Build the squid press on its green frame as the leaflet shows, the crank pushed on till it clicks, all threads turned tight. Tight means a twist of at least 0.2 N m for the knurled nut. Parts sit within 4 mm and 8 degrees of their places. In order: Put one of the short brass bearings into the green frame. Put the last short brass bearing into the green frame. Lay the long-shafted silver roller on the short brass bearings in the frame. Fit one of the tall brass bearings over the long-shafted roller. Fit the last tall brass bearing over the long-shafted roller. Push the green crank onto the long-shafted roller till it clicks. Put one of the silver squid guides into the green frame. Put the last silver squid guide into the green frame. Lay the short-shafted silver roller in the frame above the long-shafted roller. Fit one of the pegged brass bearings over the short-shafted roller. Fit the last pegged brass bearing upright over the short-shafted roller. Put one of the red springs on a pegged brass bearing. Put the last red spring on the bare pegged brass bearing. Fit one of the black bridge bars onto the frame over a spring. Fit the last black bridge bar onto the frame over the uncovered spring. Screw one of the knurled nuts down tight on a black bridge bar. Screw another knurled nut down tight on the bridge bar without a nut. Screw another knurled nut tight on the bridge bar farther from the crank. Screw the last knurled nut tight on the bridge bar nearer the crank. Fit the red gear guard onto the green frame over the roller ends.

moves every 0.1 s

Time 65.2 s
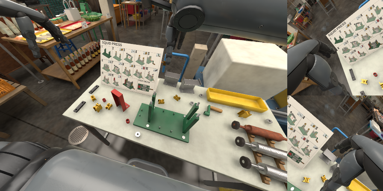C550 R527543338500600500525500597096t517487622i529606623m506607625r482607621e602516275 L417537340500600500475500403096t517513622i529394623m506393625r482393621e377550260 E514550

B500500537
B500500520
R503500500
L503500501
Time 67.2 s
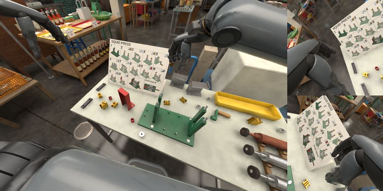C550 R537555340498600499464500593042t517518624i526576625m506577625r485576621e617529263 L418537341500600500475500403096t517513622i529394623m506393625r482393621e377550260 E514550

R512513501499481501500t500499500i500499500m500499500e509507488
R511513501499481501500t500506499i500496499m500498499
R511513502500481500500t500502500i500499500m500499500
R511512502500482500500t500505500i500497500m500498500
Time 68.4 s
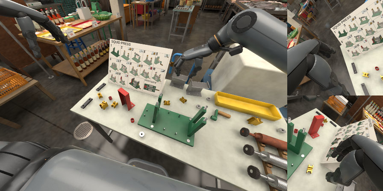C550 R551570341497600494408500539040t517519623i526575625m506575625r485575621e620543263 L418537341500600500475500403096t517513622i529394623m506393625r482393621e377550260 E514550

R511513502499481500500
R511512502499481500500
R510512502499482500500
R510513502499482500500e492505512
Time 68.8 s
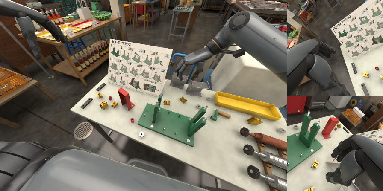C550 R556577342499600492400499508040t517519623i526575625m506575625r485575621e617547268 L418537341500600500475500403096t517513622i529394623m506393625r482393621e377550260 E514550

R511513502500482499500e492502512
R511512501500481499500
R511512501499481499500
R510512502499481500500
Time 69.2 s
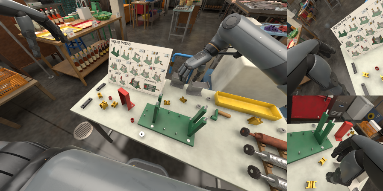C550 R561582343502600491402500480040t517519623i526575625m506575625r485575621e613548273 L418537341500600500475500403096t517513622i529394623m506393625r482393621e377550260 E514550

R509513502499482500500
R508513501499482499500
R508513501499482499500
R507514501499481499500
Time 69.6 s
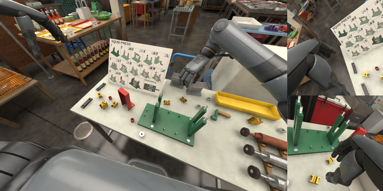C550 R564587343504600491410499457040t517519623i526575625m506575625r485575621e607551278 L418537341500600500475500403096t517513622i529394623m506393625r482393621e377550260 E514550

R506517501500483499500e490497509
R507529501500489499500e495499504
R508539501e498508501
R505537500e500514498
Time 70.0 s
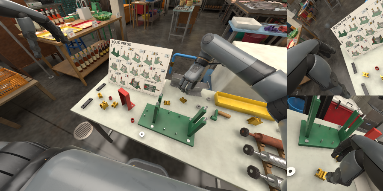C550 R567599344506599491418500442040t517519623i526575625m506575625r485575621e605553281 L418537341500600500475500403096t517513622i529394623m506393625r482393621e378550260 E514550

R502525500e500510499
R500513500
hold
hold
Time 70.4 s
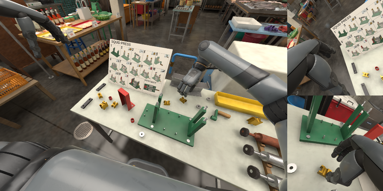C550 R568606344506599491418500442040t517519623i526575625m506575625r485575621e604555281 L418537341500600500475500403096t517513622i529394623m506393625r482393621e377550260 E514550

hold
hold
hold
R499507499
R498515499
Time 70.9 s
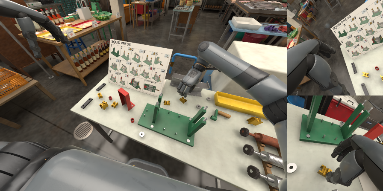C550 R568608344506599491418500443040t517519623i526575625m506575625r485575621e604556281 L418537341500600500475500403096t517513622i529394623m506393625r482393621e377550260 E514550

R498523499
R499527499500501500500
R500526499
R500521499
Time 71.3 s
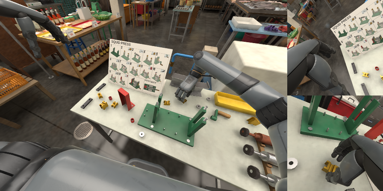C550 R567619343506599491418500443040t517519623i526575625m506575625r485575621e603561280 L418537341500600500475500403096t517513622i529394623m506393625r482393621e377550260 E514550

R500516500
R500512500
R500506500
hold
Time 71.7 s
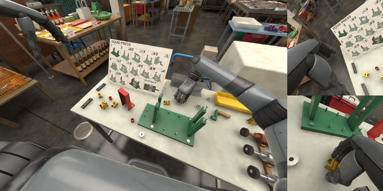C550 R567623343506599491418500443040t517519623i526575625m506575625r485575621e602563281 L418537341500600500475500403096t517513622i529394623m506393625r482393621e377550260 E514550

hold
Rt500506500i500495500m500493499r501494500
R500500500t500511500i499489500m500488499r501488500
Rt500509500i499491500m500492500r501492500
Rt500505499i500498499m500499499r500495500
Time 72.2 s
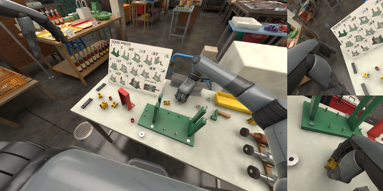C550 R567623343506599491418500443022t517527624i525566625m506565625r486565621e602563281 L418537341500600500475500403096t517513622i529394623m506393625r482393621e377550260 E514550

Rt501512497i500496498m500498499r500497500
Rt502520494i499491497m500495498
Ri499489497m500494498
Rt502518494i499488497m500492498r500498500
